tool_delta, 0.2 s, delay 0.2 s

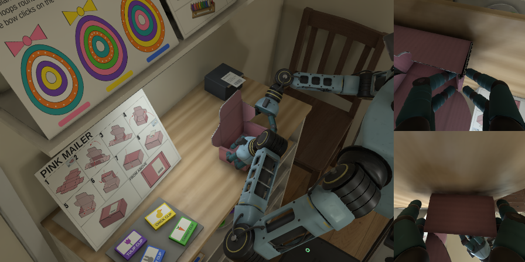R 200 1031 956, -48 57 -66, 81 0 -59, 112, tips 19 -73 127, 19 73 128, -19 73 127, -19 -73 127. L 122 999 829, -38 78 49, -53 26 -81, 13, tips 19 18 129, 19 -12 128, -19 -16 129, -19 14 129. Base. Camera 1066, 0 73 68, 100 1 0

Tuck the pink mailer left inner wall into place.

R500500500500500500499t500500500i500500500m500500500r500500500 L498504501502501503487t500487496i500518493m500520492r500481492 B500500500
